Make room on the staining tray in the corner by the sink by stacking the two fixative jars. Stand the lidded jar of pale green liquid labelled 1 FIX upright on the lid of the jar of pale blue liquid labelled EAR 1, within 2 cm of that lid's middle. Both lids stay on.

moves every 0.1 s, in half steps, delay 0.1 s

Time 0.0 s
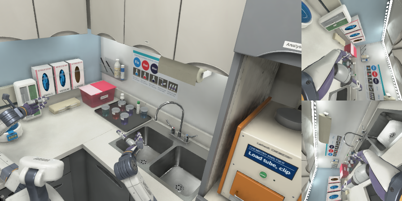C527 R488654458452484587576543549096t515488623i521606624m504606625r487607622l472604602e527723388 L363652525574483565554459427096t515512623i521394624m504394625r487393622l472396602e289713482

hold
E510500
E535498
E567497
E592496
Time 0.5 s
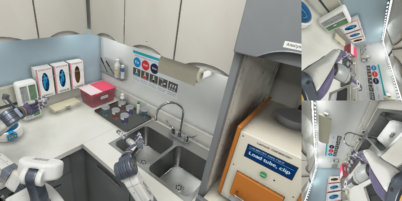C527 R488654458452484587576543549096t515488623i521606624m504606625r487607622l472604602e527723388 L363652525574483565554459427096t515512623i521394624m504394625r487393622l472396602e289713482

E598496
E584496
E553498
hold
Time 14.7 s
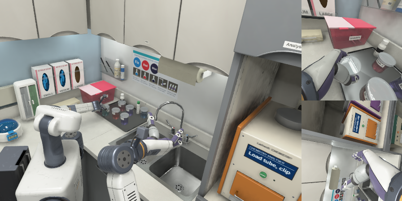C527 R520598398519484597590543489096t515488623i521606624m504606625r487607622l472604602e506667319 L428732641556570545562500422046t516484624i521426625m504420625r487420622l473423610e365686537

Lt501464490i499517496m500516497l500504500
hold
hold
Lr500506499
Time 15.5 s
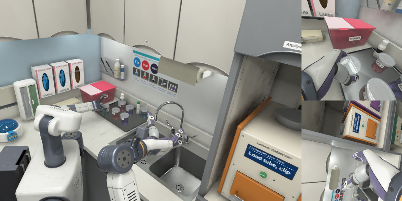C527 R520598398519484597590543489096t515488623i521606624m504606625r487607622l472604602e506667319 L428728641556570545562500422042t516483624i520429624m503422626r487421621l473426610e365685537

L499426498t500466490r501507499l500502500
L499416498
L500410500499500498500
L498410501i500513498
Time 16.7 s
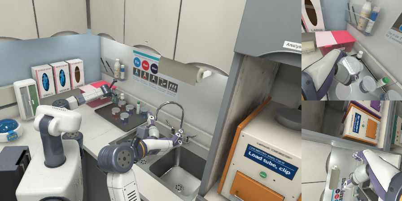C527 R520598398519484597590543489096t515488623i521606624m504606625r487607622l472604602e506667319 L455699642559569541557499418042t516483624i521429624m503422626r487421621l472427610e380678546

L607500500500506500500
L609500501500508500500
L606500502500508500500
L603500501502506499500
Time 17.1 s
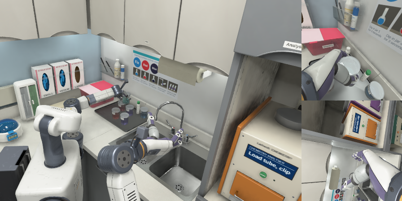C527 R520598398519484597590543489096t515488623i521606624m504606625r487607622l472604602e506667319 L476700642561569538553499415042t516483624i521429624m504423625r487421621l472427610e395679551

L594500500502506499500
L578500501
L559500500500504500500
L540500500
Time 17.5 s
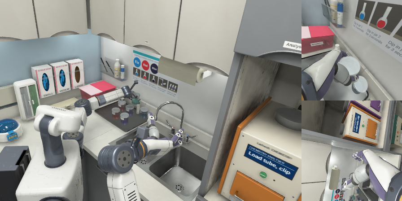C527 R520598398519484597590543489096t515488623i521606624m504606625r487607622l472604602e506667319 L494700643563569536550499413042t516483624i521429624m504423625r487421621l472427610e409681554

L521498500
L508498499
Lt498466490i500512498l501502499
hold
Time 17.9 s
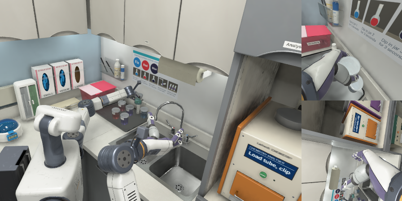C527 R520598398519484597590543489096t515488623i521606624m504606625r487607622l472604602e506667319 L496700643563569536550500413042t515483624i521429624m504423625r487421621l472427609e412681554

hold
L510504499501496502500
L523508499503492501500
L537516499503488503500
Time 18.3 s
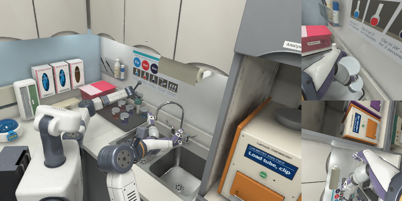C527 R520598398519484597590543489096t515488623i521606624m504606625r487607622l472604602e506667319 L498701643562569538552500415042t514483623i521429624m504423625r487421621l472426609e415681554

L542520499503486503500
L546524498503484503500
L542522499503482503500
L534522500503486503500
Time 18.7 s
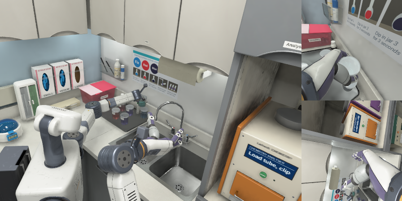C527 R520598398519484597590543489096t515488623i521606624m504606625r487607622l472604602e506667319 L506706643556569545561503421042t514483623i521429624m504423625r487421621l472426609e427683553

L523522499503492501500e532500496
L508522499t501466491l501503500
L500520500
L500518500
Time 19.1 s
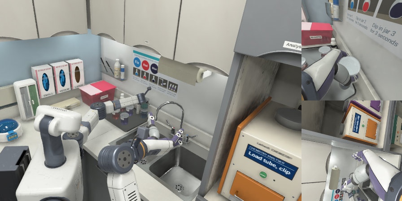C527 R520598398519484597590543489096t515488623i521606624m504606625r487607622l472604602e506667319 L509711643554569548564504423042t515483623i521429624m504423625r487421621l472427609e431684553

L500516500
hold
hold
hold
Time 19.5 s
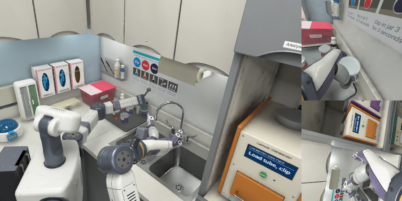C527 R520598397519484597590543490096t515488623i521606624m504606625r487607622l472604602e506667319 L509711643554569549563505423042t516483624i521429624m504423625r488421621l473427609e431684553

hold
hold
Lt499482497i500506499m500507498r500503500l500501500
Lt501500500i500501500m500501500r500501500l500501500
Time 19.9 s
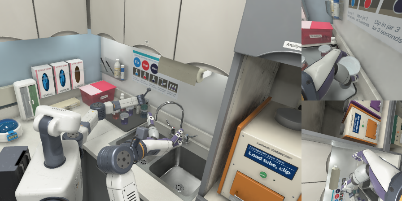C527 R520598397519484597590543490096t515488623i521606624m504606625r487607622l472604602e506667319 L509711643554569549563504423043t516484624i521429624m504423625r488421621l473427609e431684553

Lt500502500i500498500m500498500r500498500l500498500
Lt499503500i500496500m500496500r500496500l500495500
L502506499t499508500i500487501m500490500r500490500l500486500
Lt499516500i500478501m500485500r500486500l500481498
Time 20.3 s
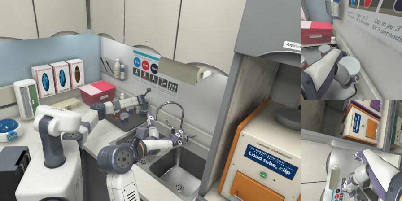C527 R520598398519484597590543489096t515488623i521606624m504606625r487607622l472604602e506667319 L509712643554569548563505423054t516489624i521422624m504417625r487416621l472420609e431684553

L502502499t499512500i500479500m500489500r500491500
Lt499505501i500491500m500495500r500496500
Li500501501l500498500
Li500504501
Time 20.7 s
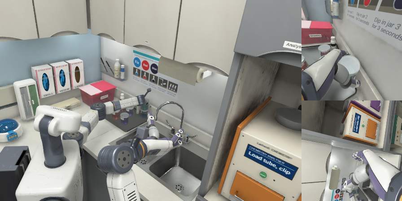C527 R520598398519484597590543489096t515488623i521606624m504606625r487607622l472604602e506667319 L509712643554569548563504423079t515500625i521405625m504407626r487407622l472406607e431684553

L497496497t500501500i500501500m500498500r500498500l500498499
L491488492i500499500
L483476485
L474466479i500499500
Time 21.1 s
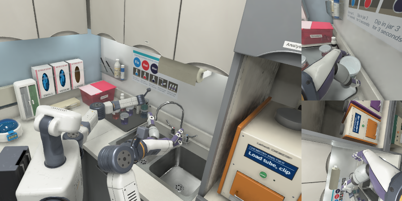C527 R520598398519484597590543489096t515488623i521606624m504606625r487607622l472604602e506667319 L508710642554569548563505423080t515501625i521405626m504405626r487405622l473407608e428684553

L467460475t500503500i500497500m500498500r500497500l499495498
L466460471
L465460469m500498500
L464458467
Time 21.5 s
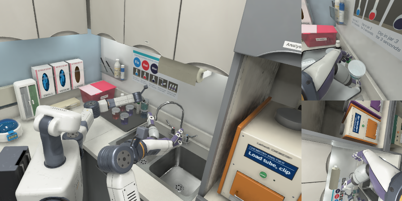C527 R520598398519484597590543490096t515488623i521606624m504606625r487607622l472604602e506667319 L500701635554569548564505423086t514504625i521402626m504403626r487402622l472402606e418682554

L459454465
L451450459
L451448457
L454452460
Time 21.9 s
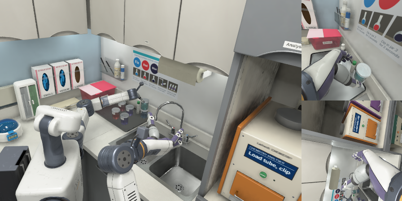C527 R520598398519484597590543490096t515488623i521606624m504606625r487607622l472604602e506667319 L492692628554569549564505423086t514504625i521402626m504403626r487402622l472402606e408680554

L464464467
L476476476
L488488487
L494494495
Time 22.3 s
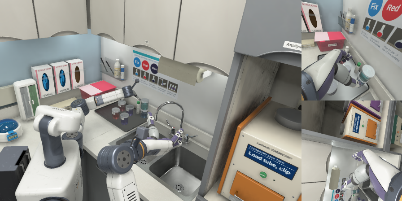C527 R520598398519484597590543490096t515488623i521606624m504606625r487607622l472604602e506667319 L486687623554569548563505423086t514504625i521402626m504403626r487402622l472402606e402680553

hold
hold
hold
hold
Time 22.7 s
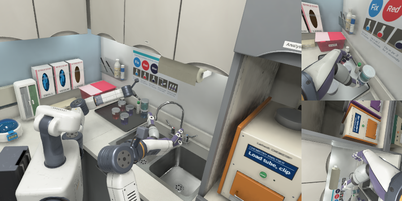C527 R520598398519484597590543489096t515488623i521606624m504606625r487607622l472604602e506667319 L486687623554569548563504423086t514504625i521402626m504403626r487402622l472402606e402680553

hold
hold
hold
hold
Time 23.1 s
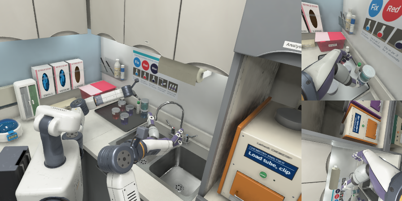C527 R520598398519484597590543489096t515488623i521606624m504606625r487607622l472604602e506667319 L486687623554569548563504423086t514504625i521402626m504403626r487402622l472402606e402680553

done
